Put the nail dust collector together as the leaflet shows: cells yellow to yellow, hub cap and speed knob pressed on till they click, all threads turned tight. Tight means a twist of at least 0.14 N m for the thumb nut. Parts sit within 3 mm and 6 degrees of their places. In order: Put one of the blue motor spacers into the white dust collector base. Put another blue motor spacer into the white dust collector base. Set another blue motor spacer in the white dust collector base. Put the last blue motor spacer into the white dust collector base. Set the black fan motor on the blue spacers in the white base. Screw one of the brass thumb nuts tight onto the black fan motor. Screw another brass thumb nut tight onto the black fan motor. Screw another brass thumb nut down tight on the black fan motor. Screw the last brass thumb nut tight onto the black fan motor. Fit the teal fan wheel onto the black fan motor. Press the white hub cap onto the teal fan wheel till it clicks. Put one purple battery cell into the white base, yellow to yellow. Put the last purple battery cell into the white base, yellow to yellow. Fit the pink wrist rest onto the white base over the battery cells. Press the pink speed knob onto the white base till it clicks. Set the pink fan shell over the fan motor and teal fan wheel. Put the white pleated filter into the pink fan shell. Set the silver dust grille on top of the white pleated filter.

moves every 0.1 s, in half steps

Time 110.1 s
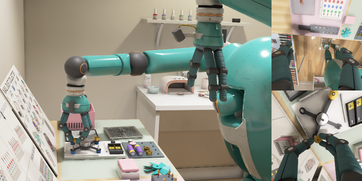C512 R455606541500600500599500485011t500486644i512514646m488513646e502550601 L541542459501600500474500597126t500575645i512426647m488426647e597513420

R483510493500490502500
R494504498500496502500
hold
hold
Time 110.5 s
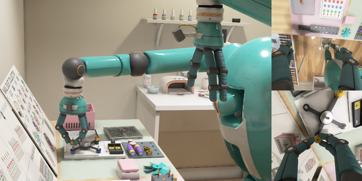C512 R454607541500600500599500488011t500486644i512514646m488513646e503550598 L541542459501600501474500597126t500575645i512426647m488426647e597513420

hold
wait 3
R500500502
R500502502
R500506500
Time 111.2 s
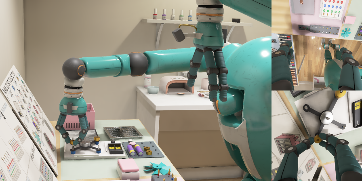C512 R454607541499600500599501488011t500486644i512514646m488513646e503550599 L541542459501600501474500597126t500575645i512426647m488426647e597513420

R500510500
R502510500
R500510500
R500510500
